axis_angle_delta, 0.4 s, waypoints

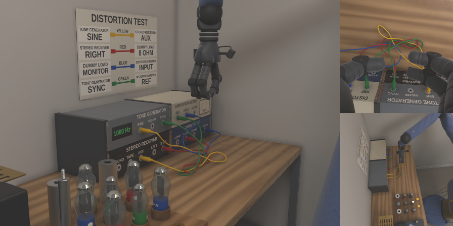R 729 -340 234, 1 -1 -100, -26 97 -1, 35, tips 0 -30 158, 15 28 160, -15 28 160. Base. Camera -5 528 403, 71 -68 -19, -69 -72 0

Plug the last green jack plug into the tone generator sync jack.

position: -0.8 -0.1 0.5; rotation: -0.16 0.98 -0.08 0.7; gripper: 3.6; thumb: 0.0 0.0 0.0; index: 0.0 0.0 0.0; middle: 0.0 0.0 0.0
base: 0.0 0.0 0.0
